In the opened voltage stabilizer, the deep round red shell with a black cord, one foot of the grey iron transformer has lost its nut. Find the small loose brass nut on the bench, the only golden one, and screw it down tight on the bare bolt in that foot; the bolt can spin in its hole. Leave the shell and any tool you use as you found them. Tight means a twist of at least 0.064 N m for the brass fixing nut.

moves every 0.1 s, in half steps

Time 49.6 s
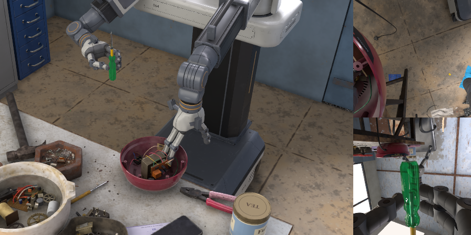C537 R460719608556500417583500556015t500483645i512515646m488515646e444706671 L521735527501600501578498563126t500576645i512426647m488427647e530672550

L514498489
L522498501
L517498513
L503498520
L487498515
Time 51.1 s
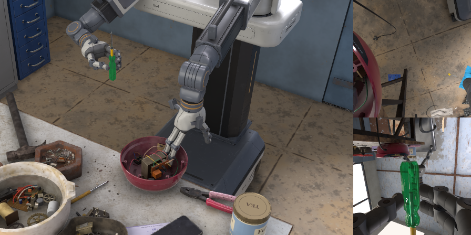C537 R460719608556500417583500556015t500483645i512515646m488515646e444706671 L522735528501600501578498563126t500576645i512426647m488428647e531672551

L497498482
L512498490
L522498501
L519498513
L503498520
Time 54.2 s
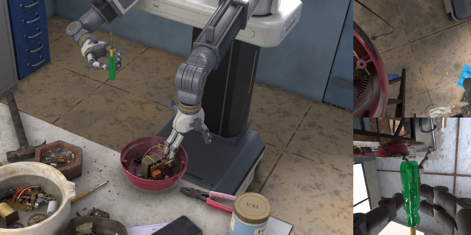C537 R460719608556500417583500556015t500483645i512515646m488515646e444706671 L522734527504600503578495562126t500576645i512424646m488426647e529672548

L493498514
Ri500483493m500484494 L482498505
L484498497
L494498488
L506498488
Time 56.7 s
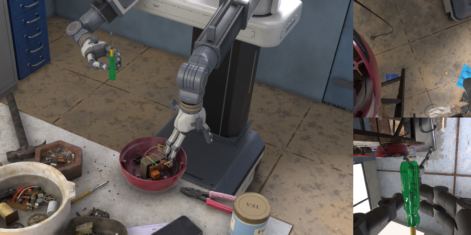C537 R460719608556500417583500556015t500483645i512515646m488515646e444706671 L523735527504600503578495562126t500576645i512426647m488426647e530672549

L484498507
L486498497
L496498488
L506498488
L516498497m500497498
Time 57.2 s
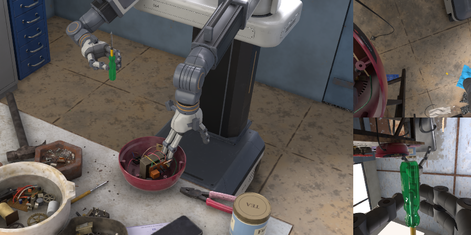C537 R460719608556500417583500556015t500483645i512515646m488515646e444706671 L521735526504600504578495562126t500576645i512426647m488427647e528672548

L518498507m500499499
L507498514
L491496514
L482496507
L486498497
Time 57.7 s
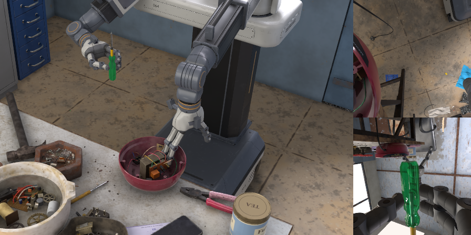C537 R460719608556500417583500556015t500483645i512515646m488515646e444706671 L521735528504600503578495563126t500576645i512426647m488428647e528672550

L496498488
L505498486
L516498495m500498500
L520498507
L509498514
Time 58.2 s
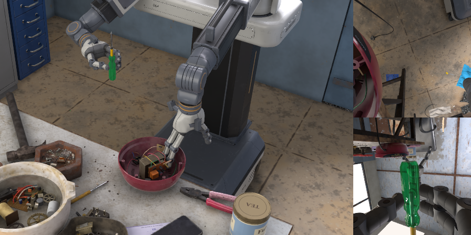C537 R460719608556500417583500556015t500483645i512515646m488515646e444706671 L523735527504600503578495562126t500576645i512426647m488425646e529672548

L491498514m500501500
L482498507
L486498497
L498498488
L506498488
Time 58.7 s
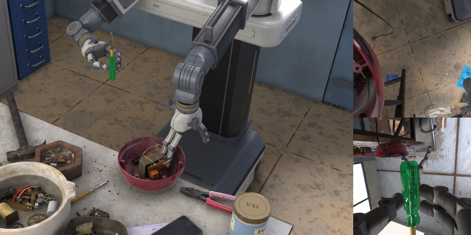C537 R460719608556500417583500556015t500483645i512515646m488515646e444706671 L520735527504600503578495563126t500576645i512426647m488428647e528672548

L516496495m500498499
L520496507m500499500
L509498514
L491498514
L482498505
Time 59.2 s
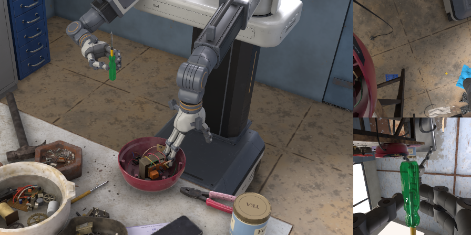C537 R460719608556500417583500556015t500483645i512515646m488515646e444706671 L522735528504600503578495563126t500576645i512426647m488426647e529672549

L486496499
L498496494
L506490498
L514472497498500502500m500498499
L516454499496500506500
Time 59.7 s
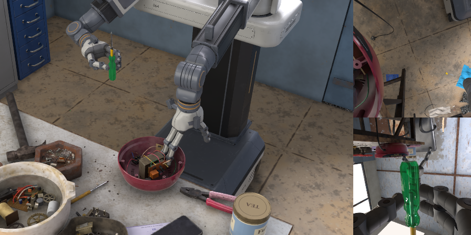C537 R460719608556500417583500556015t500483645i512515646m488515646e444706671 L522733527504600503578495563126t500576645i512426647m488426647e529670549

L512462500
L506482500498500502500
hold
hold
hold
L496510500500502500500
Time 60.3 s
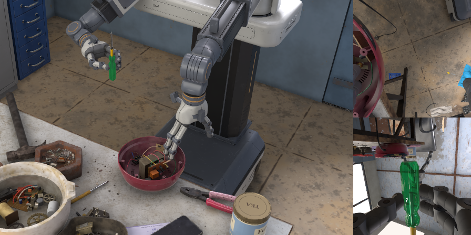C537 R460719608556500417583500556015t500483645i512515646m488515646e444706671 L523728527501600501578498563126t500576645i512426647m488426647e531667549

L492522498500504500500
L490530496500506500500
L490528496
L494520492
L498508492
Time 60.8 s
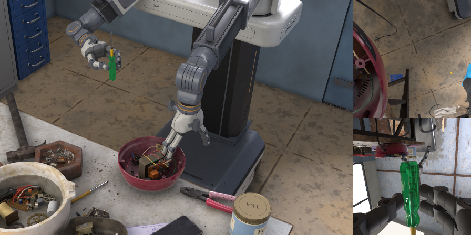C537 R460719608556500417583500556015t500483645i512515646m488515646e444706671 L520735525501600502580498560126t500576645i512426647m488426647e529672548

L508500498
L514500507
L509498514500500500500
L495498514i500503501
L486498507
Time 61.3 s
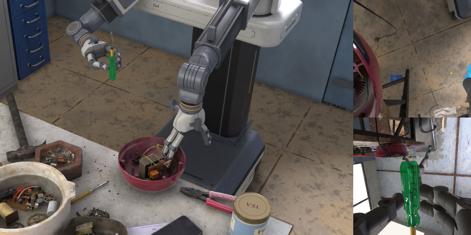C537 R460719608556500417583500556015t500483645i512515646m488515646e444706671 L521735527501600501580498560126t500576645i512426647m488426647e530672549

L486498497
L494498488
L504498488i500499500
L514498497
L518496507
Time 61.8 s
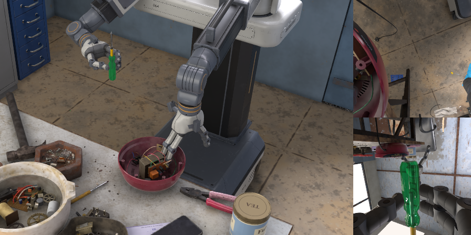C537 R460719608556500417583500556015t500483645i512515646m488515646e444706671 L521735525501600501580498560126t500576645i512424646m488426647e529673548

L509498514
L495498514i500502501
L484498505
L486496495
L494498488
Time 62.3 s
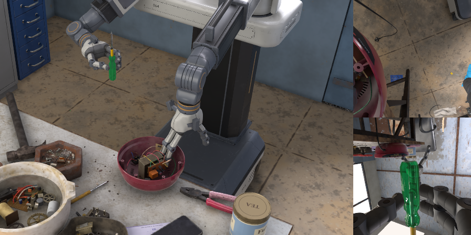C537 R460719608556500417583500556015t500483645i512515646m488515646e444706671 L520735526501600501580498560126t500576645i512426647m488427647e529672549

L506498488
L516498497
L518498507
L509498514
L495498514i500502500
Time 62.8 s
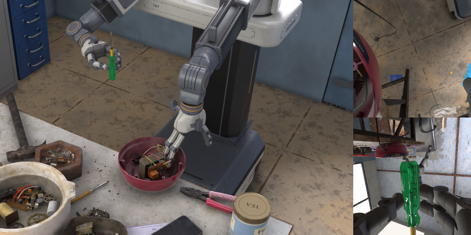C537 R460719608556500417583500556015t500483645i512515646m488515646e444706671 L522735526501600501580498560126t500576645i512425647m488426647e530673549

L484498507
L484498497
L494498488
L504498488
L516498497
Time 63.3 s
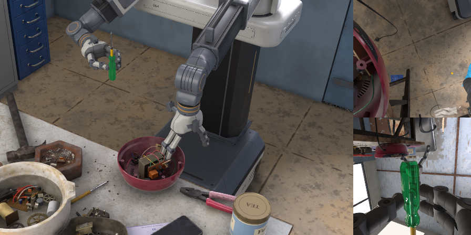C537 R460719608556500417583500556015t500483645i512515646m488515646e444706671 L520735525501600502580498560126t500576645i512425646m488426647e529673548

L518496505
L509498514i500501501
L495498514
L484498507i500501501
Rt500522490 L484496497
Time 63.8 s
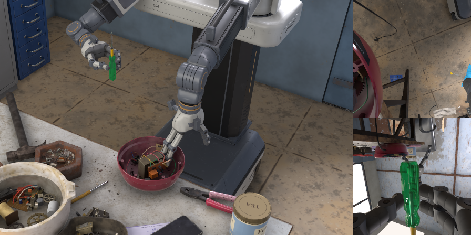C537 R460719608556500417583500556015t500483645i512515646m488515646e444706671 L520735527501600501580498560126t500576645i512426647m488427647e529673550

L494498488
L506498488
L516498495
L518498505
L509498514
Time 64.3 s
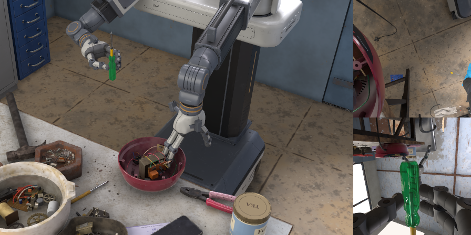C537 R460719608556500417583500556016t500483645i512515646m488515646e444706671 L522735526501600501580498560126t500576645i512425646m488426647e530673548

L495498516
L484498507
L484498497
L494498488
L506498488
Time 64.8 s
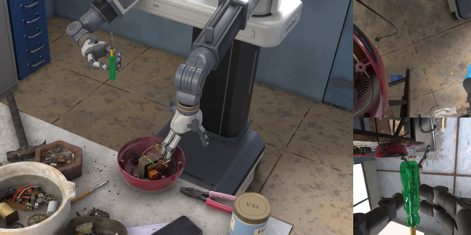C537 R460719608556500417583500556016t500483645i512515646m488515646e444706671 L520735525501600501580498560126t500576645i512426647m488427647e528673548

L514498495
L518498505
L509498514
L495496516
L484496507
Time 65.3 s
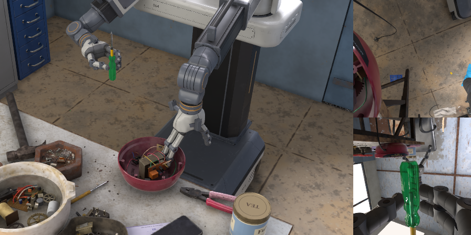C537 R460719608556500417583500556016t500483645i512515646m488515646e444706671 L521735527501600501580498560126t500576645i512426647m488427647e530673549

L484498497
L494498488
L506498488
L516498497m500498499
L518498505m500499500
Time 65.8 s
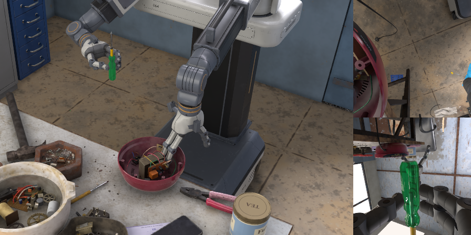C537 R460719608556500417583500556016t500483645i512515646m488515646e444706671 L521736525501600502580498560126t500576645i512425646m488426646e529673548

L509498514
L495498514
L484498507i500501500m500501500
L484498497
L494498488
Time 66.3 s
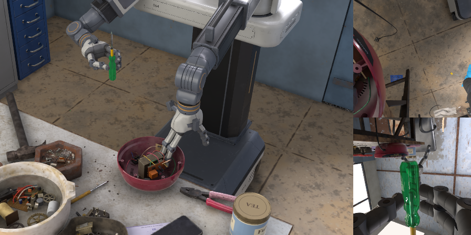C537 R460719608556500417583500556016t500483645i512515646m488515646e444706671 L520736526501600501580498560126t500576645i512427647m488428647e529673549

L506498488m500498499
L516496497
L518496507
L509498514
L493498514
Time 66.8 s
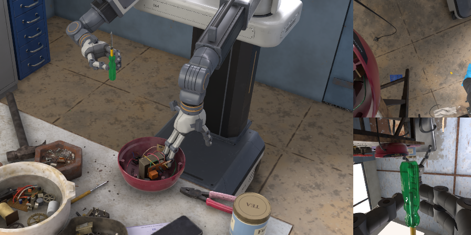C537 R460719608556500417583500556016t500483645i512515646m488515646e444706671 L522736527501600501580498560126t500576645i512426646m488426646e531673549

L484498507
L486496497
L496496494
L506490496
L514468495m500498499
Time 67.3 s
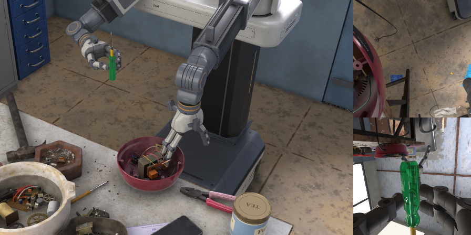C537 R460719608556500417583500556016t500483645i512515646m488515646e444706671 L521734526501600501580498560126t500576645i512426646m488427647e529672549

L514450493m500499500
L510458496
hold
hold
hold
hold
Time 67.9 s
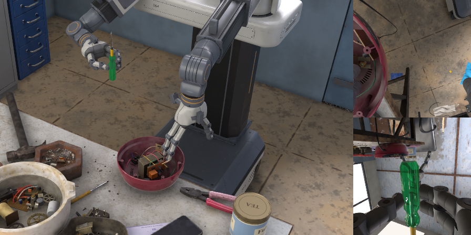C537 R460719608556500417583500556016t500483645i512515646m488515646e444706671 L522728525501600501580498560126t500576645i512426646m488426647e530667548

L496512502500502500500
L492526502
L490534502500502500500
L492530502
L494518502498502500500
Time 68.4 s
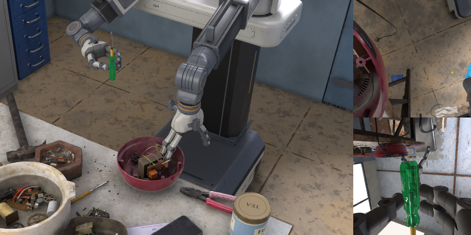C537 R460719608556500417583500556016t500483645i512515646m488515646e444706671 L520735525501600502581498559126t500576645i512426646m488426647e529672548

hold
L500498502
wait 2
L502498498
L504498496
L506496498
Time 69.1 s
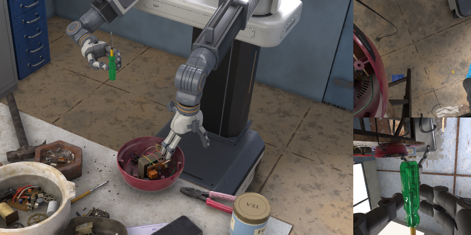C537 R460719608556500417583500556016t500483645i512515646m488515646e444706671 L520736525501600501581498558126t500576645i512426646m488426647e529673548

L508496500
hold
L506498500
hold
hold
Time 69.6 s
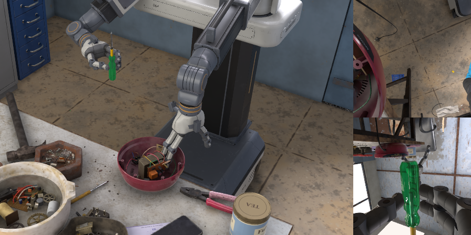C537 R460719608556500417583500556016t500483645i512515646m488515646e444706671 L521735525501600501581498558126t500576645i512425646m488426647e530673548

Li500501501
hold
L502498502i500502501
L504498506
L502498508
L496498510
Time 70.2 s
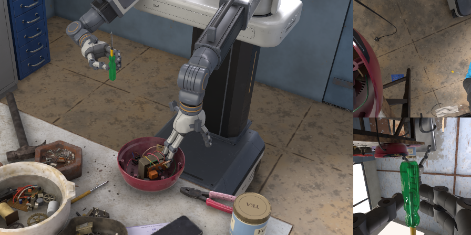C537 R460719608556500417583500556016t500483645i512515646m488515646e444706671 L522735526501600501581498558126t500576645i512426647m488426647e530673549

L490498510
L490498506i500499500
L492498502
hold
hold
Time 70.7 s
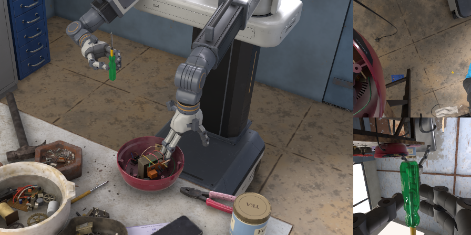C537 R460719608556500417583500556016t500483645i512515646m488515646e444706671 L520736526501600501581498559126t500576645i512425647m488426647e529673549

hold
L506492496500506500500
L512488488500512500500
L510494488
L504504494
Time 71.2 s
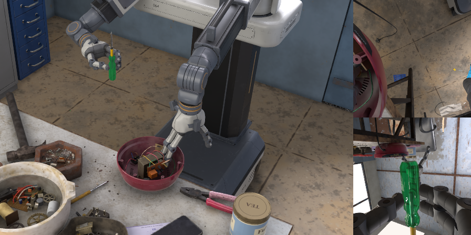C537 R460719608556500417583500556016t500483645i512515646m488515646e444706671 L521735524501600501584498555126t500576645i512425647m488426647e530672548

L504506502
L510502504i500501500
L516500501i500502500
L516500497
L512498494i500503500
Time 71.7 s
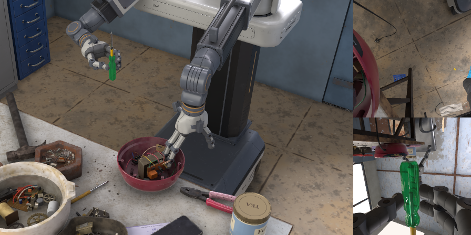C537 R460719608556500417583500556016t500483645i512515646m488515646e444706671 L523735524501600501584499554126t500576645i512424645m488426647e531673548

L510498492i500504501
L508498488
L506498488i500504502
L501498486i500504502
L500496490i500504502
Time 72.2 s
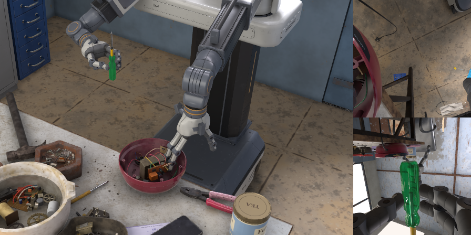C537 R460719608556500417583500556016t500483645i512515646m488515646e444706671 L524735522501600501584499554126t500576645i512427647m488426647e532673545

L502490500
L502486512
L493488518i500501501
L481498519i500498500
L478508511i500498499
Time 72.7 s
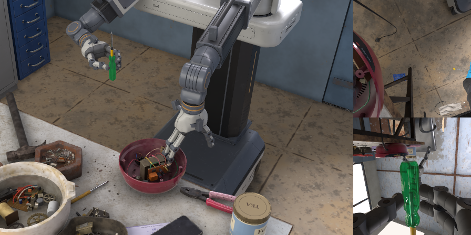C537 R460719608556500417583500556016t500483645i512515646m488515646e444706671 L522734524501600501584498555126t500576645i512427647m488426647e531671547

L486514503i500499499
L500508500
L510504504
L516502503
L516502499m500503501
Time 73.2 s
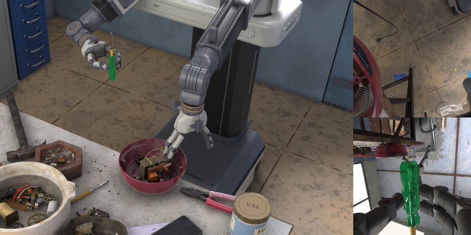C537 R460719608556500417583500556016t500483645i512515646m488515646e444706671 L523735525501600500584499555126t500576645i512425646m488422645e531672548

L514500495m500505502
L514500491i500501501m500506502
L510502490502500498500
L506502488i500502501m500506502
L502500488i500502501m500503501
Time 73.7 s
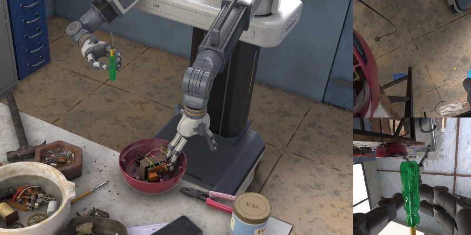C537 R460719608556500417583500556016t500483645i512515646m488515646e444706671 L524736522501600501584498554126t500576645i512426647m488428647e532673546

L498492490m500499500
L498484498
L496476508i500498499
L491464518500494500500
L485460523500490500500
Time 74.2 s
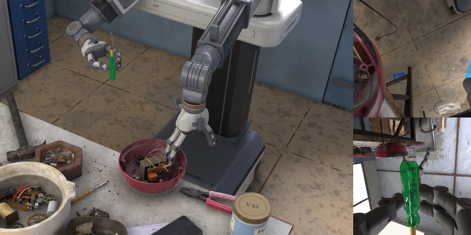C537 R460719608556500417583500556016t500483645i512515646m488515646e444706671 L523731523502600501583498556126t500575645i512426647m488426647e531670546

L489470518500490500500
L496486508
hold
hold
hold
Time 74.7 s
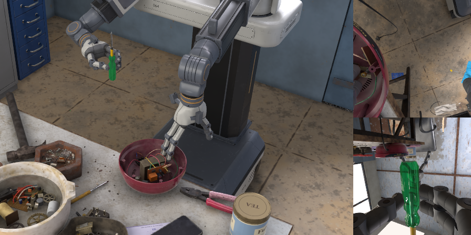C537 R460719608556500417583500556016t500483645i512515646m488515646e444706671 L522728525502600501581498559126t500575645i512426646m488426647e530667548

R500494498489502516500
R496490494477502535500
R493486486464504557500
R491486482455504574500
R491484478449504582500
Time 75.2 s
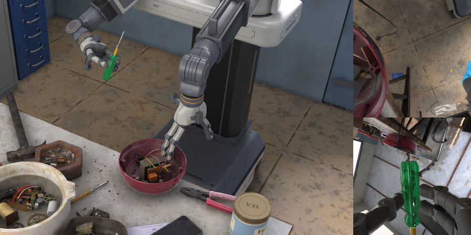C537 R458717605553501415574548547016t500483645i512515646m488515646e444704670 L522728525502600501581498559126t500575645i512426646m488426647e530667548

R491482476447504586500
R493482474447504586500
R495480472449502586500
R497480468451502586500
R499478464451504588500
